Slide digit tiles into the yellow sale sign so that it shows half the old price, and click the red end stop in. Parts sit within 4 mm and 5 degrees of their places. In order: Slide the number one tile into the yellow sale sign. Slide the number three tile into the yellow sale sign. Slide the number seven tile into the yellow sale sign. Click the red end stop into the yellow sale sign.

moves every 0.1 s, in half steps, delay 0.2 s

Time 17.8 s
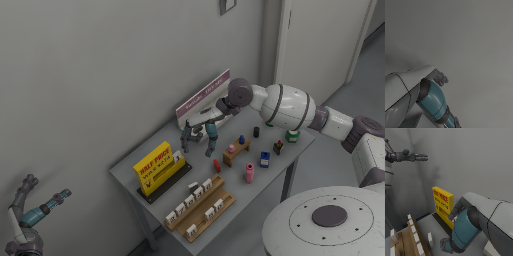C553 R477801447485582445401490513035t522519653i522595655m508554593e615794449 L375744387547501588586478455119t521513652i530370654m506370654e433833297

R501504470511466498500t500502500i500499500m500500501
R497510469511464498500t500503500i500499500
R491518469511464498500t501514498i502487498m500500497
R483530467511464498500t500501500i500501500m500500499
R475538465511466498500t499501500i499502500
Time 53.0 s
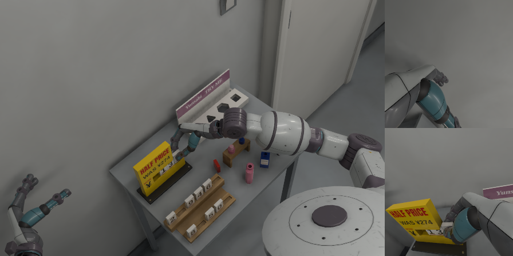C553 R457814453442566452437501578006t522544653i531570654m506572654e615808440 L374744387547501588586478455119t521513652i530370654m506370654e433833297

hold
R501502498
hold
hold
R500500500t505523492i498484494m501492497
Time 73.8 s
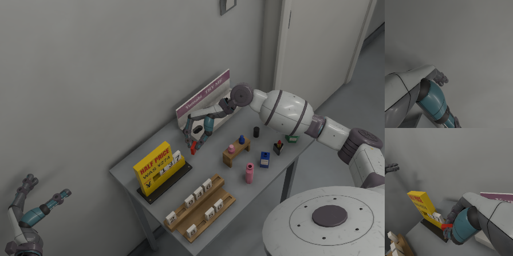C553 R472813463462563432413499549006t521544653i528570654m506571654e618805442 L375744387547500588586478455119t521513652i530370654m506370654e433833297

R489496502501536503500
R491498501501528503500
R491500501500520500500
R496500500500510500500
hold
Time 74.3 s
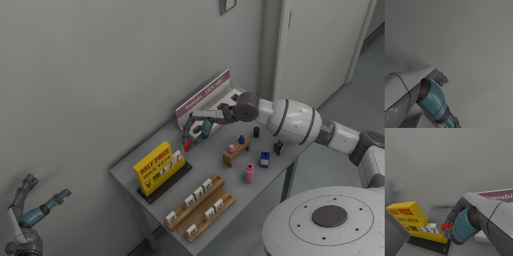C553 R468812464443563447431499572006t521544653i528570654m506571654e624805440 L375744387547500588586478455119t521513652i530370654m506370654e433833297

hold
hold
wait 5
R491504490497500501500e497500501
R482508480495502502500
R476510474495502502500
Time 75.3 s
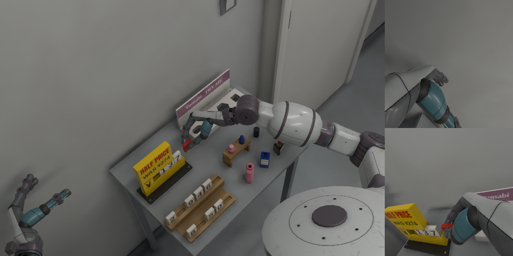C553 R467812464442563448433499574006t521544653i528570654m506571654e624805440 L374744387547501588586478455119t521513652i530370654m506370654e433833297

R474506473
R471502474
R473500477
R476500478
R482500480
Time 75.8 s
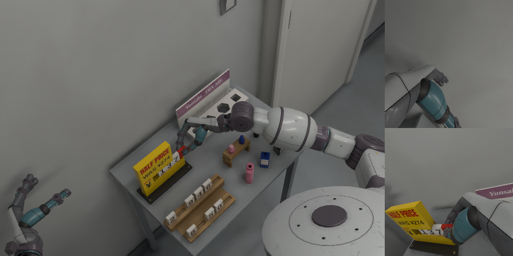C553 R461813457441561447433500575006t521544653i528570654m506571654e619809439 L374744387547501588586478455119t521513652i530370654m506370654e433833297

R490500487
R494500493498500499500
hold
hold
hold
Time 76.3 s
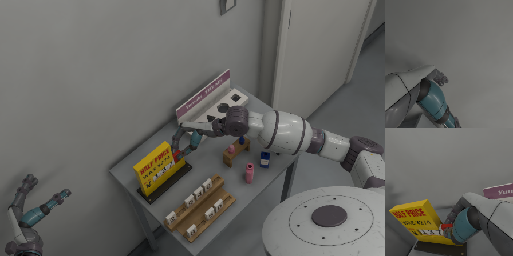C553 R457813454441560447433501575006t521544653i528570654m506571654e616810439 L375744387547501588586478455119t521513652i530370654m506370654e433833297

Re505488508
Re512468520
R500498500e515454527
Re515450527
Re512456524
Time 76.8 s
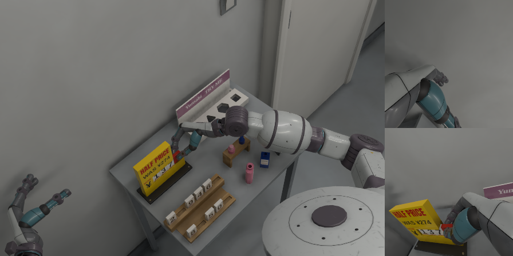C553 R457813454441560447433501575006t521544653i528570654m506571654e618805442 L374744387547501588586478455119t521513652i530370654m506370654e432833297

hold
hold
hold
R499502502
R499506502503502499500
R500508500
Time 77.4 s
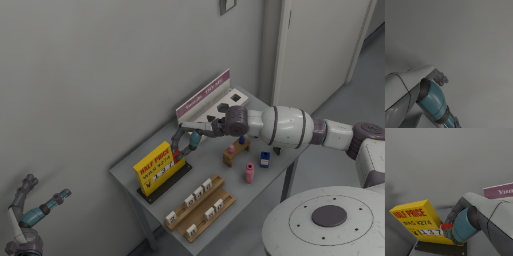C553 R457813454441560447433501574006t521544653i528570654m506571654e620799445 L374744387547501588586478455119t521513652i530370654m506370654e433833297

R500508500
R500508500
R500508500
R500510500
R500510500
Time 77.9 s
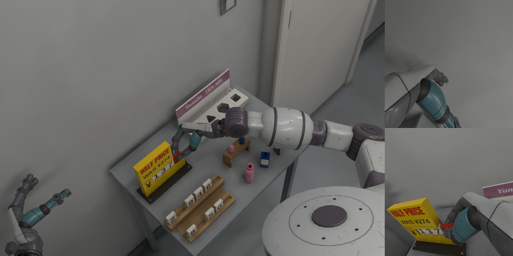C553 R457815454441561448434500575006t521544653i528570654m506571654e620800445 L374744387547501588586478455119t521513652i530370654m506370654e432833297

hold
hold
Rt502528489i501479491
hold
R500506500
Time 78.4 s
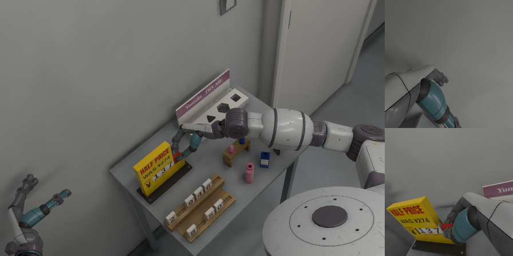C553 R457816454441561448434500575006t522544653i530569654m506571654e620800444 L375744387547501588586478455119t521513652i530370654m506370654e433833297

R498500499i497481492
R498494499
hold
hold
R500496500
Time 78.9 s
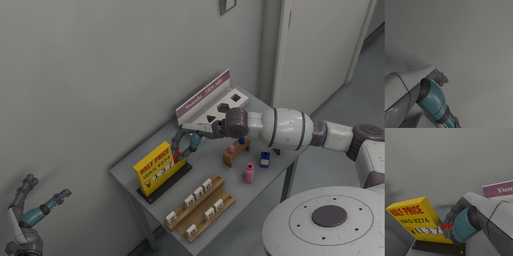C553 R457816454441561448434500575006t522544653i531569654m506571654e620800445 L374744387547501588586478455119t521513652i530370654m506370654e432833297

Rt502528489i498480491
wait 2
Rt501515495i500489496m500495498
Rt501500500i501500500m500499500
Rm500501500
Rt501500500i500501500
Rt500500499i500501500m500501500
Ri500501500m500501500
Rt500496500i500505500m500505500
Rt500492500i500510500m500509500
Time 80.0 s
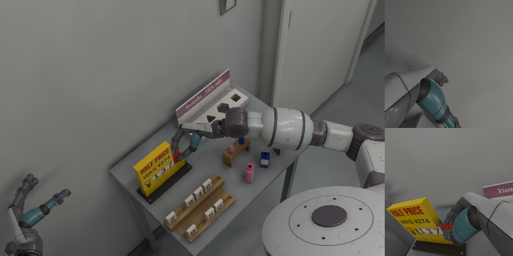C553 R457815454441561448434500575011t521541653i531572655m505573654e620800445 L374744387547501588586478455119t521513652i530370654m506370654e433833297

Rt500492500m500508500
Rt500496500i499506500
hold
hold
hold
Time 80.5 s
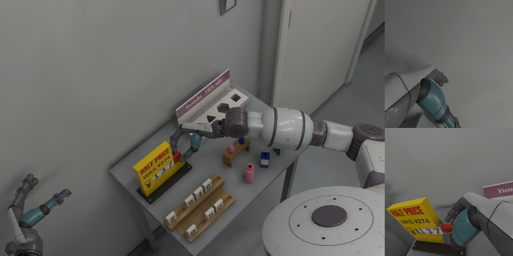C553 R457815454441561448434500575028t521533653i530582655m505582654e620800445 L374744387547501588586478455119t521513652i530370654m506370654e433833297

hold
R508488507t500497500i500504500m500504500
R518474515t500494500i500507500m500508500
R534454522t500490500i500510500m500510500
R550442521t500489500i500511500m500511500e543456510
R568434513t500489500i500511500m501511500
R579434501t500489500i500511500m501511500
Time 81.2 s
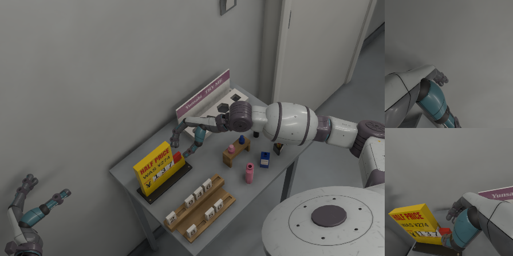C553 R464807458441561448434500575048t521524653i530593655m505592654e625794446 L374744387547500588586477455119t521513652i530370654m506370654e433833297

R584438494t500489500i500510500m500511500
R578444492t500489500i500510500m500511500
R559458493t500489500i500510500m500510500
R538474496
R518488498
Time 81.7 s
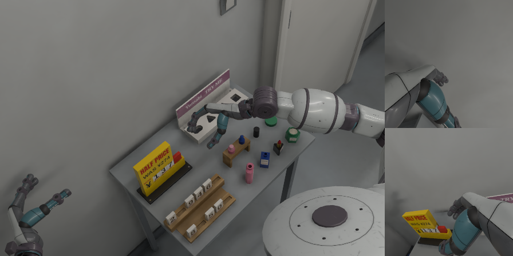C553 R483792457440562448434500575083t521507653i530610655m506610654e644782444 L375744387547500588586478455119t521513652i530370654m506370654e433833297

hold
hold
hold
hold
hold
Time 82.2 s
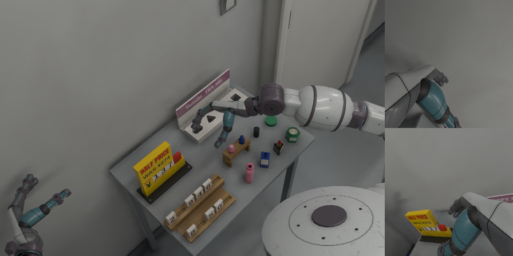C553 R485790457441561448434500575090t521503653i530613655m506613654e646781444 L374744387547501588586477455119t521513652i530370654m506370654e433833297

hold
hold
hold
hold
hold
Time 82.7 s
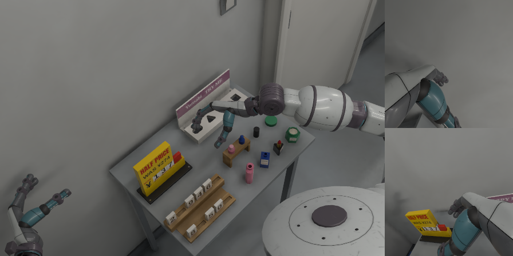C553 R485790457441561448434500575090t521503653i530613655m506613654e646781444 L374744387547501588586478455119t521513652i530370654m506370654e433833297

hold
hold
hold
hold
hold
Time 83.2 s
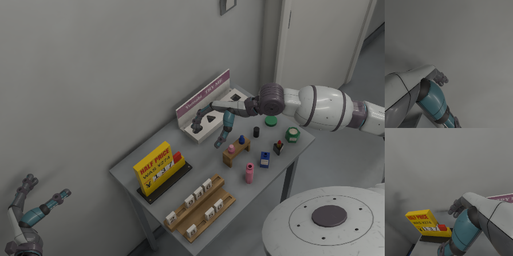C553 R485790457441561448434500575090t521503653i530613655m506613654e646781444 L374744387547501588586478455119t521513652i530370654m506370654e433833297

done
